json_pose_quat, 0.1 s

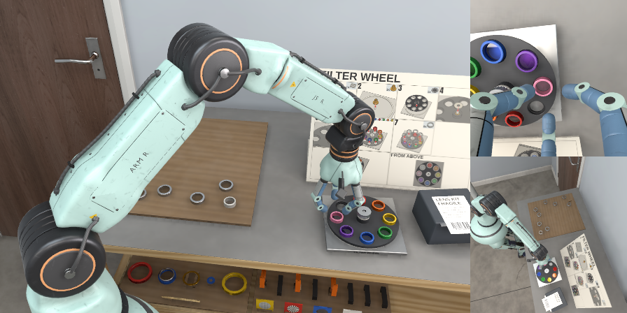R 283 -496 69, 0 0 -100, 61 79 0, 40, tips 0 -28 146, 24 14 146, -25 14 146. Base. Camera -483 -313 829, 78 5 -63, 5 -100 -2
{"arm": {"position": [0.283, -0.496, 0.069], "rotation": [0.000, -0.324, -0.946, 0.000], "gripper": 0.040, "thumb": [0.000, -0.028, 0.146], "index": [0.024, 0.014, 0.146], "middle": [-0.025, 0.014, 0.146]}, "base": [0.000, 0.000, 0.000]}

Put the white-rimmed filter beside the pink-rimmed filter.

{"arm": {"position": [0.290, -0.455, 0.076], "rotation": [0.001, -0.324, -0.946, -0.001], "index": [0.024, 0.013, 0.146], "middle": [-0.025, 0.015, 0.146]}}
